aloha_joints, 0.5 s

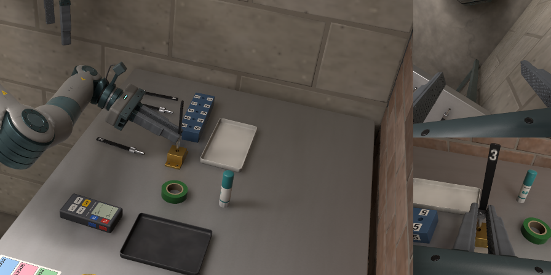R joints 39 49 -68 107 -14 -95 -79, 663 -465 78, 66 -67 -35, -71 -71 1, 15. L joints 124 -2 -141 108 123 -38 76, 523 -2 170, 0 0 -100, 0 100 0, 128. Torso joints 801. Camera 88 -1461 919, 45 67 -59, 86 -50 9
[2.168, -0.028, -2.456, 1.880, 2.151, -0.659, 1.329, 1.00, 0.682, 0.853, -1.183, 1.860, -0.252, -1.666, -1.385, 0.12, 0.801]

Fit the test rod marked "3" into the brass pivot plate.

[2.168, -0.028, -2.456, 1.880, 2.151, -0.659, 1.328, 1.00, 0.673, 0.846, -1.189, 1.847, -0.267, -1.662, -1.376, 0.06, 0.801]
